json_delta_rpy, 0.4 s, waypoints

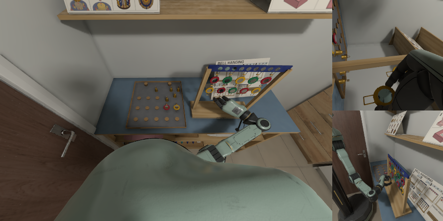R 414 -498 963, 92 -6 -38, 28 78 56, 28, tips 20 23 149, 20 86 150, 8 54 76, -14 51 68. Base. Camera 96 -23 1549, 51 -18 -84, -33 -94 0

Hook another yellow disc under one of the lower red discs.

{"arm": {"position": {"x": 5.9, "y": -3.1, "z": 0.6}, "rotation": {"roll": 0.0, "pitch": 0.0, "yaw": -0.2}, "grip": 0.11, "thumb": {"thumb_x": 0.0, "thumb_y": 12.2, "thumb_z": -1.9}, "index": {"index_x": 1.3, "index_y": -11.5, "index_z": -1.6}, "middle": {"middle_x": 0.0, "middle_y": 0.0, "middle_z": -0.1}, "ring": {"ring_x": 0.0, "ring_y": -0.4, "ring_z": 0.2}}, "base": {"forward": 0.0, "left": 0.1, "turn_left": 0.0}}
